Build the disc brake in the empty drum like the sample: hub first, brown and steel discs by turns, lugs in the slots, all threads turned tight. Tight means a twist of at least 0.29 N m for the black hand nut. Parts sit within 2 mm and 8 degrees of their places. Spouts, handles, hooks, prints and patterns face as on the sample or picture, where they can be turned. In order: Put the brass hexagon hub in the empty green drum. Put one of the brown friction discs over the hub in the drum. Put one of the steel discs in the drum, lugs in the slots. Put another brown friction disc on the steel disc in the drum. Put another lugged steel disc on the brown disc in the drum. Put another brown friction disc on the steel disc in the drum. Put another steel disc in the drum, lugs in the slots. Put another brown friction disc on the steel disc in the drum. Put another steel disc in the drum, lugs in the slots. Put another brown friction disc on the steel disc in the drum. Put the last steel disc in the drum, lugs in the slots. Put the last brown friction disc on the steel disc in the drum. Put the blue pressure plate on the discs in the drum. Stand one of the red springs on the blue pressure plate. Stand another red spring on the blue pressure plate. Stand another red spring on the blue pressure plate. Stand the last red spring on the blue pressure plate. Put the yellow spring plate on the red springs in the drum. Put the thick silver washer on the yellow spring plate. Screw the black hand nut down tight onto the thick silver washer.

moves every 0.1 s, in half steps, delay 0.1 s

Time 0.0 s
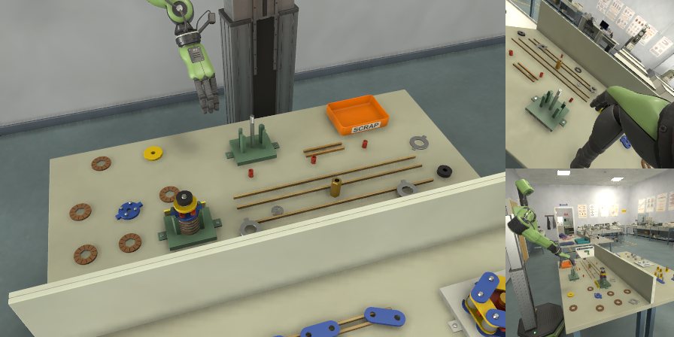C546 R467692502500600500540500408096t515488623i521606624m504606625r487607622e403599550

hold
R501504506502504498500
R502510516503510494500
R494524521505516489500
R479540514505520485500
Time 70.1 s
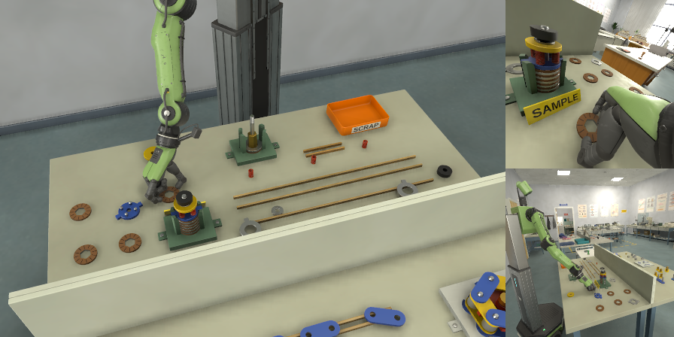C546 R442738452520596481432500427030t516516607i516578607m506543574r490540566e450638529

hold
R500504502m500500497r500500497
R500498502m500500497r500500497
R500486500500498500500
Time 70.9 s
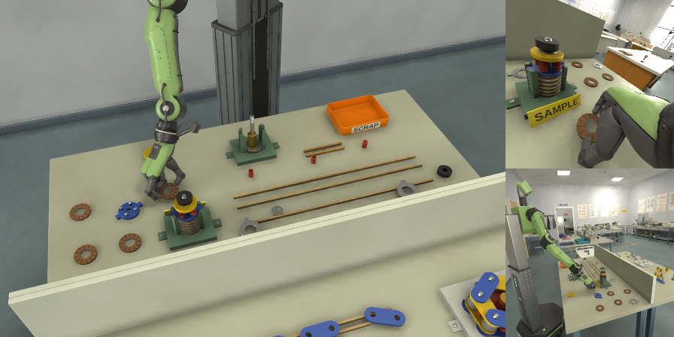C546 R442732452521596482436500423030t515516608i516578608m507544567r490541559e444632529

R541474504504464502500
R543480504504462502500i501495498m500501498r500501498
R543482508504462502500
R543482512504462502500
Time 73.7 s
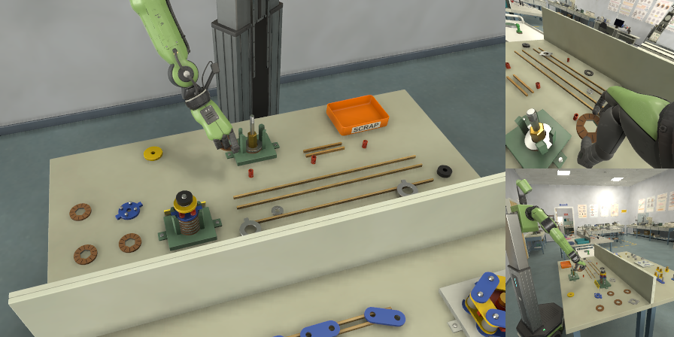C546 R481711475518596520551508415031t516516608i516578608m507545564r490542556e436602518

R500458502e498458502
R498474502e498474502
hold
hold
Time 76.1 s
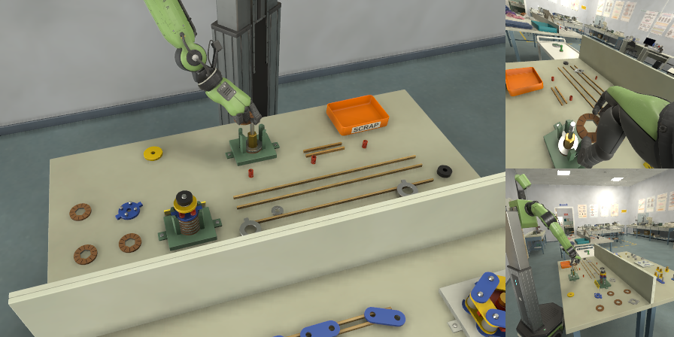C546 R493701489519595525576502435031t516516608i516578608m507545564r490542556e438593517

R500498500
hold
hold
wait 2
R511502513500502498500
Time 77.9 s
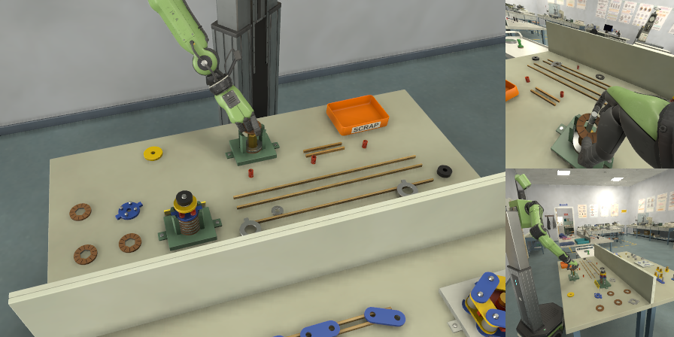C546 R498715494531594517543502410031t515516608i516578608m507545564r490542556e437613538

R502516500498504500500
R502514500498504500500
R500514500498504500500
R500514500498504500500
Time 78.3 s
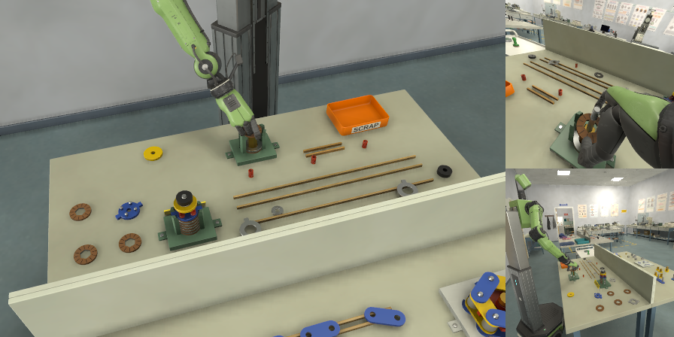C546 R498718494531594515540501409031t515516608i516578608m507545564r490542556e439617541

R500514500
hold
R500504500
hold
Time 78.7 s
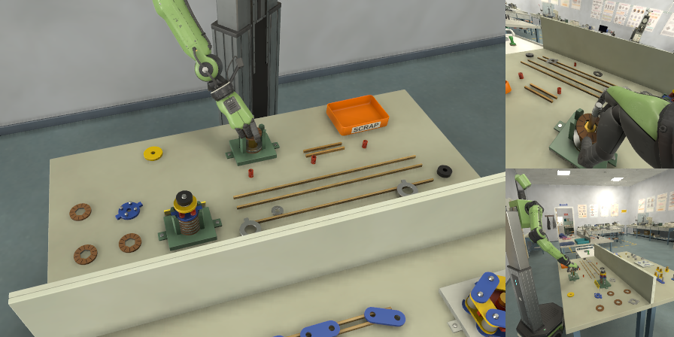C546 R498721494531594514539500408031t515516608i516578608m507545564r490542556e441620543

hold
R500496500t500503499i500497499
R498494500t500501500i500499500
R498492500t500499501i500501501
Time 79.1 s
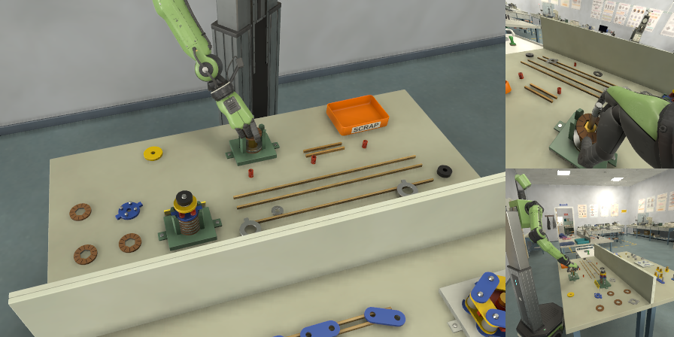C546 R498720494531594514539500408031t516516608i516578608m507545564r490542556e441620543

R500494500502500500500t499498503i499502504
R500492500t499497504i499504506m500500501
R500490500500498500500t500497503m500499505r500499504
R500478500500492500500t500498502m500500506r500498506
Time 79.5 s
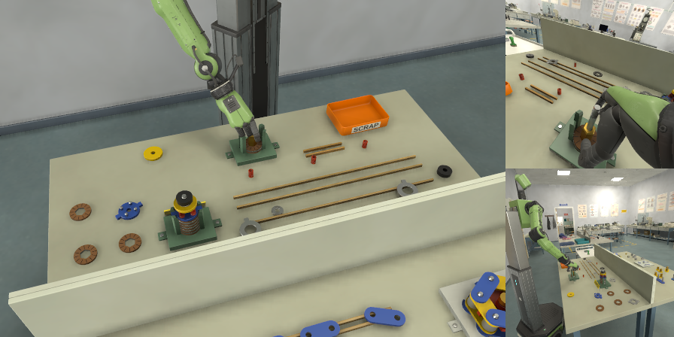C546 R498719494531594515539501408035t515513611i515581613m507544564r490542557e440618542

R500464500500484498500m500500506r500498506
R500450498500474498500t500499501m500500506r500499505
R500442498500466500500r500500504
R502444500500462500500
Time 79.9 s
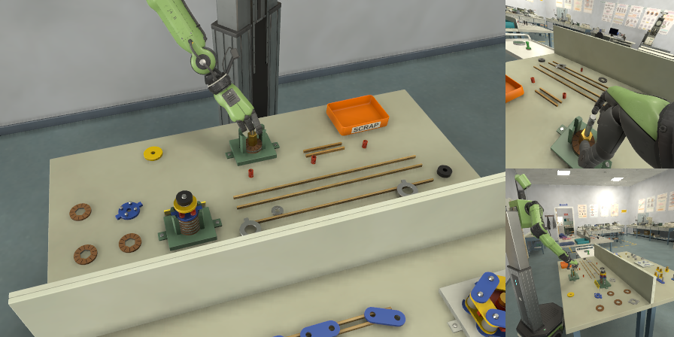C546 R497711494530594519551501414037t515511613i515582614m507544572r490540564e437611536

R502450498502462500500
R502458484500466500500
R502466464496474502500
R502486438492498505500
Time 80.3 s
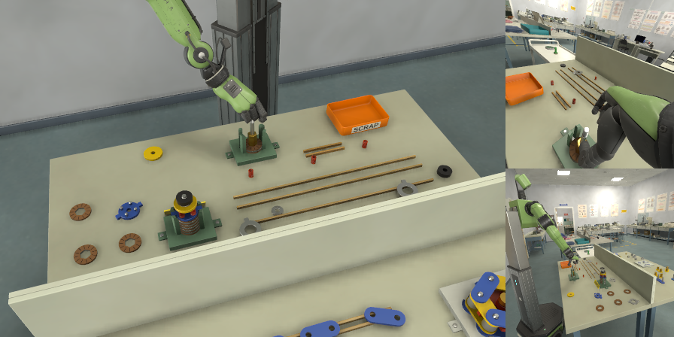C546 R498702492524594525571501430037t515511613i515582614m506544574r490540566e436598523

R500502418489522507500
R497510410489536507500
R495508412487538507500
R496506414488538505500
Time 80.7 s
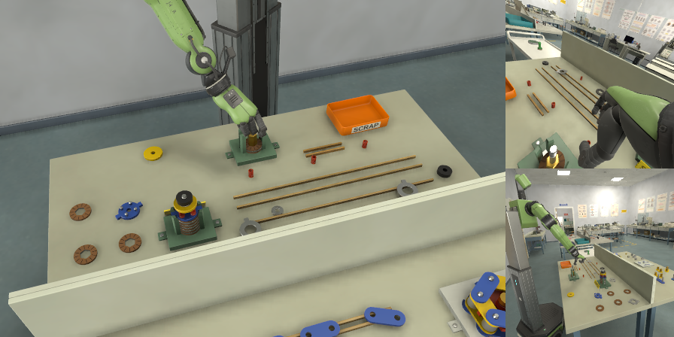C546 R497701475522596516560499420037t515511613i515582614m506544574r490540566e439598518

R496504418488538505500
R492502420488540505500
R490500423490540503500
R491498427490540501500
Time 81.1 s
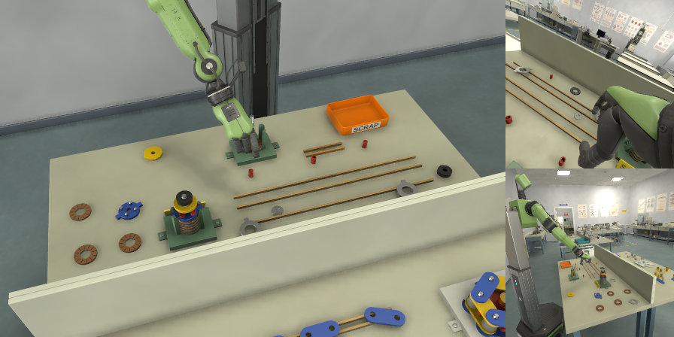C546 R496702458521598502537494407037t515511613i515582614m506544574r490540566e442603518

R489498431490540501500
R490496435492538499500
R488494437492538499500
R488494441494538499500
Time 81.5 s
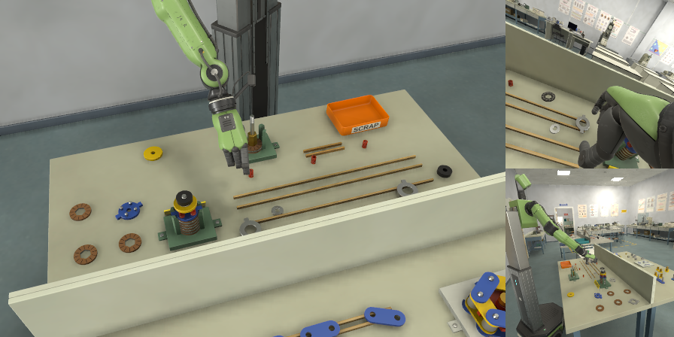C546 R493701444521597491510489401037t515511613i515582614m506544574r490540566e446609517

R487494445494540499500
R487492449494540497500
R487492453494540497500
R488492455496540496500
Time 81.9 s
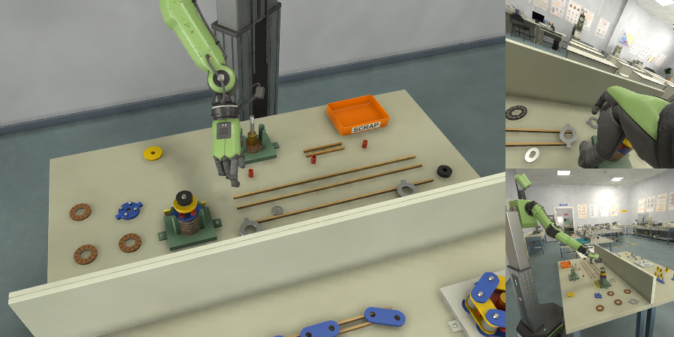C546 R490700433518597482482485403037t515511613i515582614m506544574r490540566e451614516

R488492459496538496500
R489492465495538494500
R487490467495540494500
R489490471497540494500
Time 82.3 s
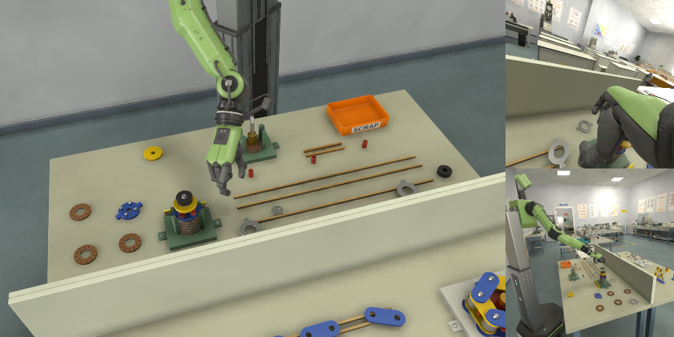C546 R487699425516595474455483412037t515511613i515582614m506544574r490540566e457619515

R492492477497540494500
R492492481497538494500
R494492484499538494500
R497492486499540494500
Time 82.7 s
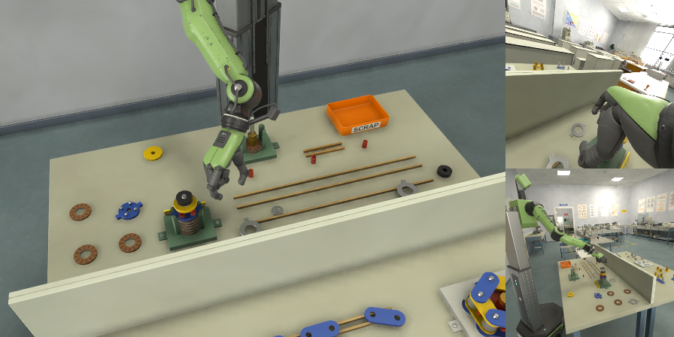C546 R485697420512594469432485428037t515511613i515582614m506544574r490540566e464623512

R499494490499540492500
R502494496499538492500
R504494500501538494500
R506492501501538494500
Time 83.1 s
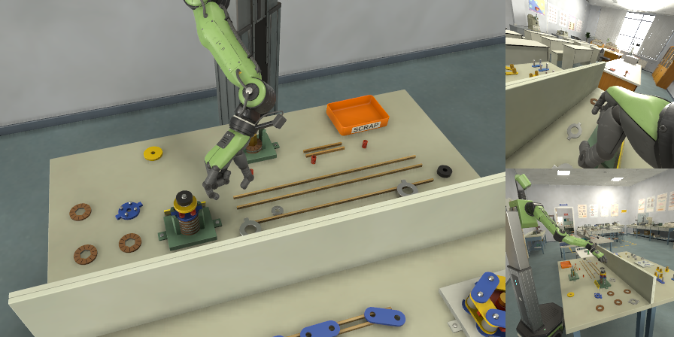C546 R485696418508594466414489450037t515511613i515582614m506544574r490540566e472626510

R510492503503540494500
R515492507503540494500
R519492510503538494500
R522492516505538493500
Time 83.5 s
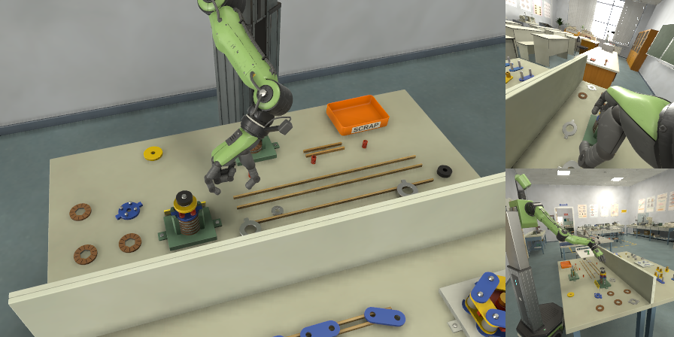C546 R487695419503594466403494476037t515511613i515582614m506544574r490540566e481627506

R526488516506538495500
R528486517506536495500
R528488517506532495500
R523490514506524497500
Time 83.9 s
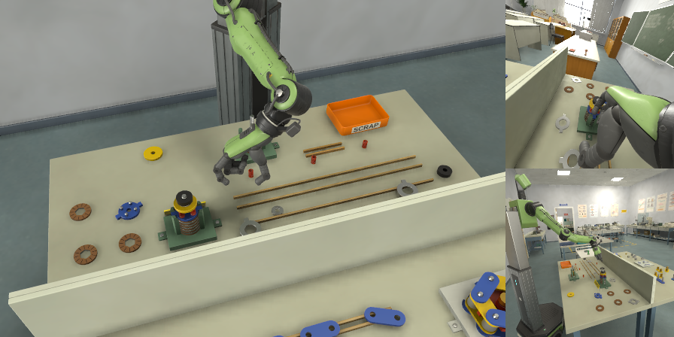C546 R492693422498595469400499501037t515511613i515582614m506544574r490540566e490627503

R517492512506518497500
R509494507
hold
R500500500500500500500
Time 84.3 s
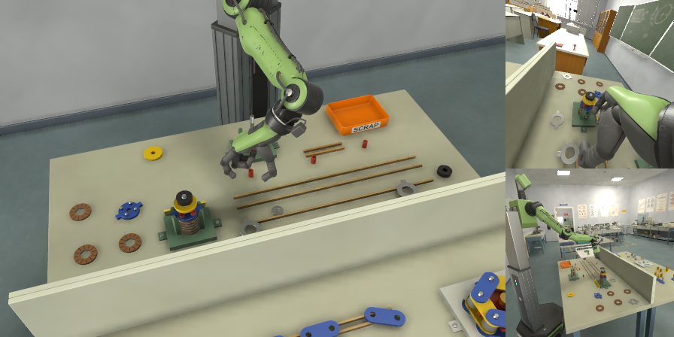C546 R495691424496596473401500512037t515511613i515582614m506544574r490540566e496626501

hold
R500500500
R500506500e498508500
R500518500e498520500
R500534500e498534500
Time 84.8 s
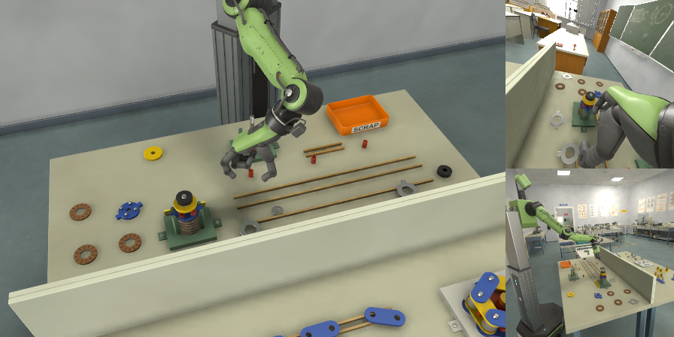C546 R495692424496596473401500512037t515511613i515582614m506544574r490540566e496626501

R500546500e500542500
R500556500e502548502
R502558500e504548500
R502550500e502548500
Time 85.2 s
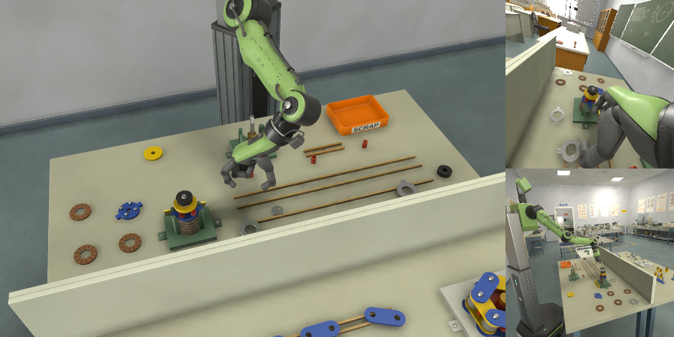C546 R495701425497596473401500512037t515511613i515582614m506544574r490540566e496634501

R502546500e500546500
R500546500e500546500
R500550500e500546500
R500548500e500546500
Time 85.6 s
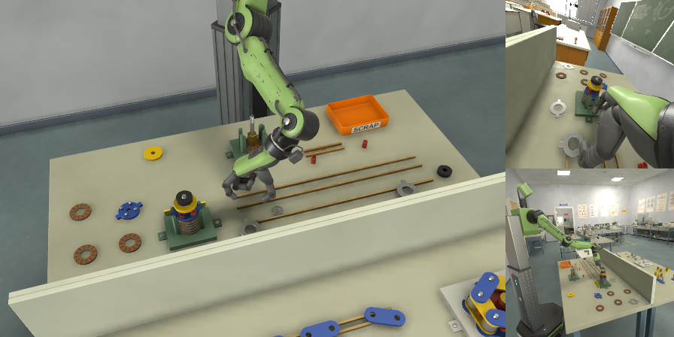C546 R495711425497596473401500512037t515511613i515582614m506544574r490540566e496644501

R502548500e500546500
R502546500e500546500
R500544500e498546500
R500534500e496546500
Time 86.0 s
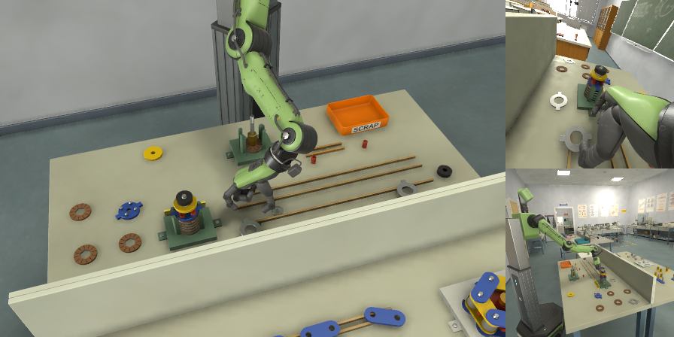C546 R495721425497596473401500512037t515511613i515582614m506544574r490540566e496654501

R500522500e496530500
hold
hold
hold
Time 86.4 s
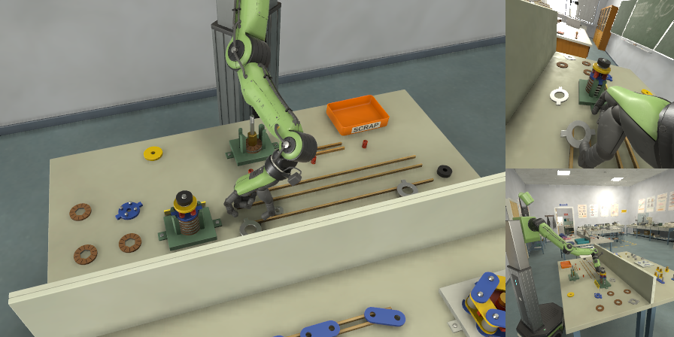C546 R495726424496596473401500512037t515511613i515582614m506544574r490540566e496661501

hold
hold
R500498500
R500496500
R500494500498500500500
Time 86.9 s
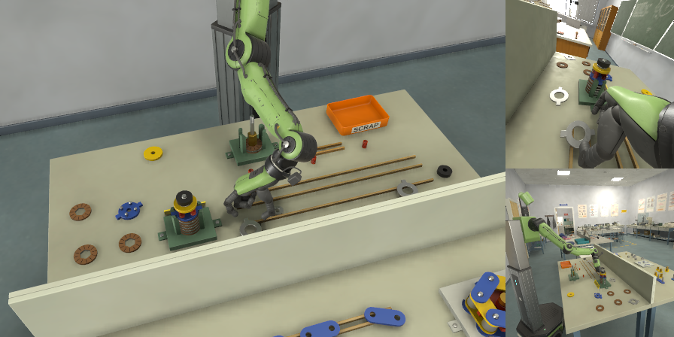C546 R495726424496596473401500512037t515511613i515582614m506544574r490540566e496661501

hold
hold
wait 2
R502504498500492500500
R501508494500482500500
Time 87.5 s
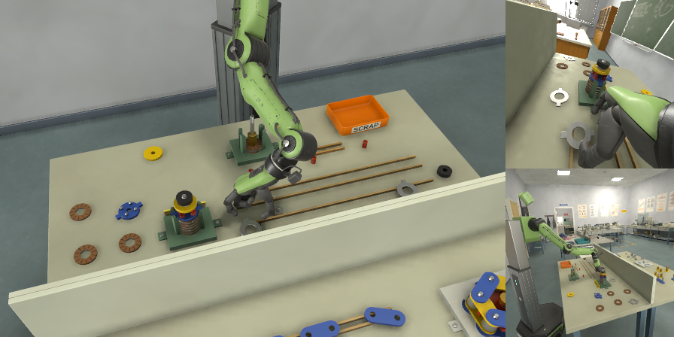C546 R495726424496596472401499512037t515511613i515582614m506544574r490540566e495661501

R499512490498474500500
R499512490496470500500
R499514490496468500500
R499516488498468500500
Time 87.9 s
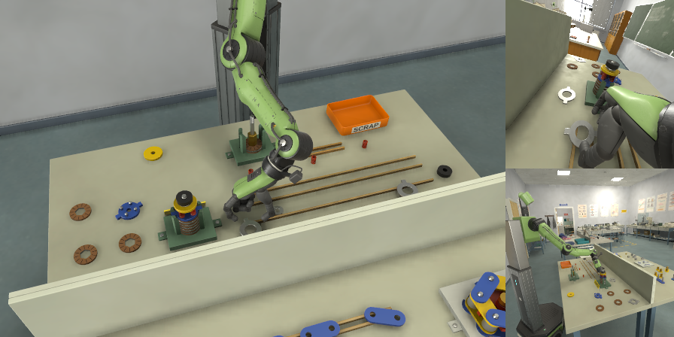C546 R495728423501596470400499496037t515511613i515582614m506544574r490540566e491662503

R501522488498470500500
R501526492500472500500
R500526496502480500500
R500522498502488500500
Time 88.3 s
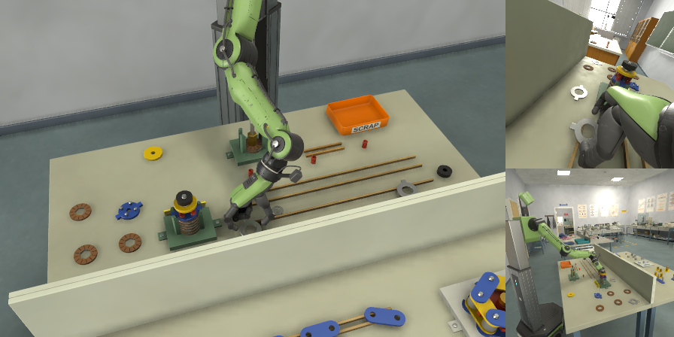C546 R496732420507595470403499475037t515511613i515582614m506544574r490540566e487663505

R502514500
R502506502500498500500
hold
hold
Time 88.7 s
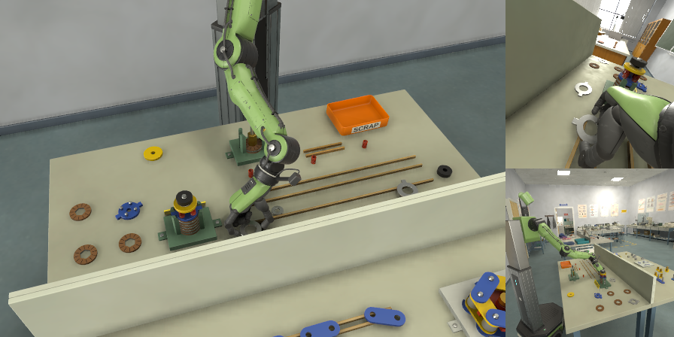C546 R496735420509596472405500469037t515511613i515582614m506544574r490540566e488664506

R500504500500498500500t501504495i501496494
R500508500t501505494
R500510500502496500500t501505495i501496495
R500508500502496500500t499500501i499500500
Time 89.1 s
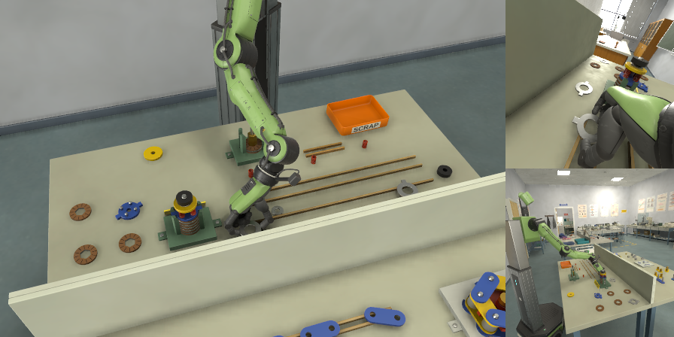C546 R496736420509596472405500468032t516514609i516579609m506544574r490540566e488664506

R500506500500496500500t499501502i500497501m500500499r500500499
R500504500500498500500t499502502i500496501m500500497r500500497
Rt500505499i501494498
R498502500m500500497r500500497
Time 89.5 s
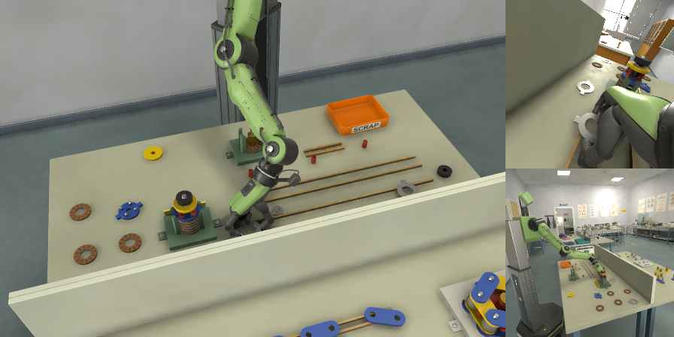C546 R496736420510596473406500466033t515514610i516579609m507544573r490540565e488664506

R498494502500506500500i501496499m500500497r500500497
R498484502498512500500m500500497
R500476500498518500500m500500497r500500497
R500472500498522500500
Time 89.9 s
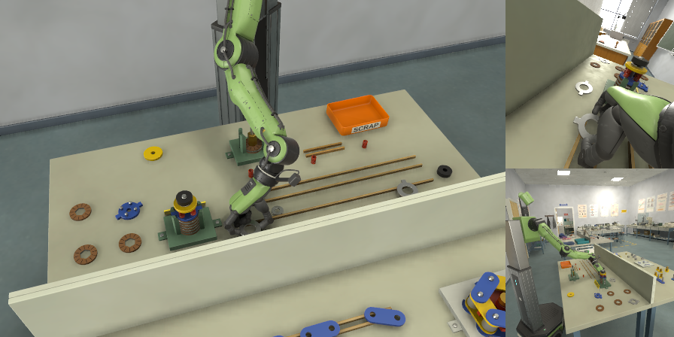C546 R496735420509596472405500469031t515515609i516578608m507544569r490540561e488664506

R494458497498526502500i500496499m500500497r500501497
R483448492496526504500
R466450485493506509500
R456464482489484511500t501504499m500501498r500501499
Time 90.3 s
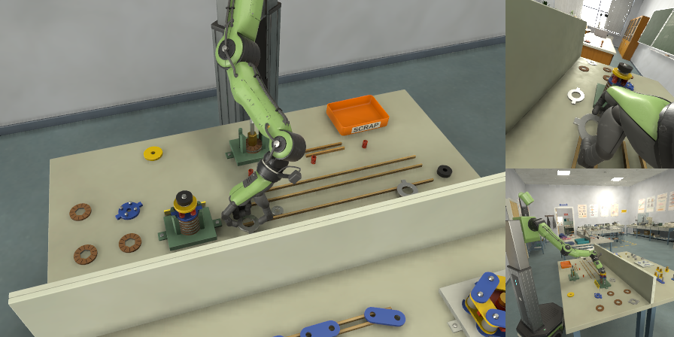C546 R494727419503595469401498486031t515515609i516577608m507544565r490541558e489662503

R454476484489468513500
R462482486489464513500
R475486488493462513500
R481488492495464511500
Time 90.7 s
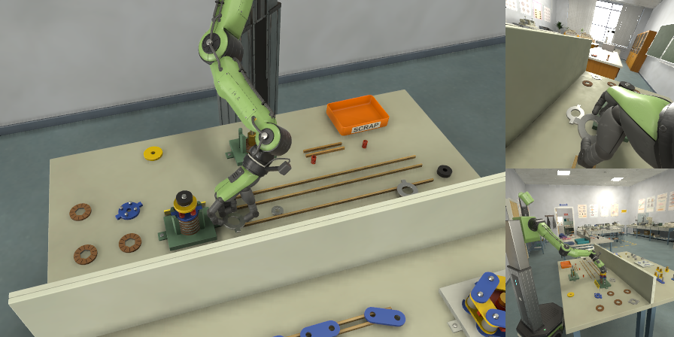C546 R485721416500593463405488470031t516515609i516577608m507545563r490542557e477659505

R487488495495464511500
R492490501497462510500
R499492506499462510500
R503494510499462510500
